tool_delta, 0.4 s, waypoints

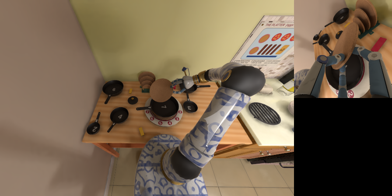R 182 514 511, -83 54 13, 55 76 36, 31, tips 0 -3 142, 30 15 146, -30 15 147. Base. Head 0 52. Camera 707, 0 78 62, 100 0 0

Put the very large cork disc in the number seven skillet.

R419518484491485541498t500509494i500492499m500491499 B500500500
